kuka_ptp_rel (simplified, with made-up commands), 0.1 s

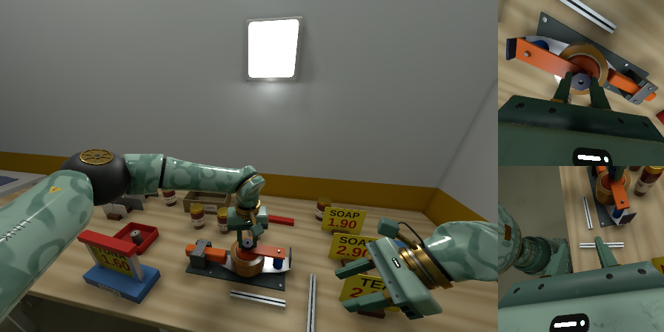R joints 114 63 -113 122 -70 49 -63, 420 -138 989, 1 71 -71, 100 0 1, 50. L joints 112 17 -116 80 -98 84 -133, 550 88 923, 0 0 -100, -22 97 0, 32. Torso joints 288. Base. Camera 177 16 1357, 89 16 -42, 18 -98 0

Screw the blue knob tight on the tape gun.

L: PTP_REL {A1 -0.01, A2 -0.01, A3 0.01, A4 -0.01, A5 -0.01, A6 0.00, A7 -0.10}
L: GRIP(50.3)
